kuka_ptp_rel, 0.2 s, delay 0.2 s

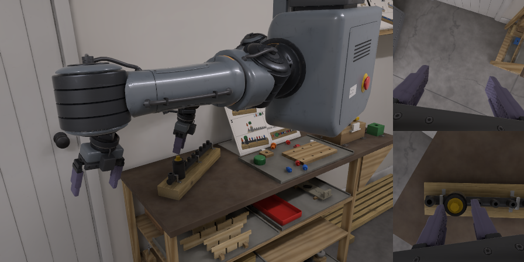R joints 88 16 -106 87 -62 -13 -46, 546 -30 172, 26 11 -96, 43 -90 1, 42. L joints 123 82 -128 127 -76 -19 -58, 407 433 269, 31 16 -94, -15 -97 -21, 94. Torso joints 754. Base. Camera -289 824 692, 61 -71 -36, -77 -64 -5

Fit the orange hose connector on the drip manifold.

R: PTP_REL {A1 2.00, A2 4.29, A3 -3.56, A4 3.18, A5 -1.16, A6 -0.94, A7 -9.47}
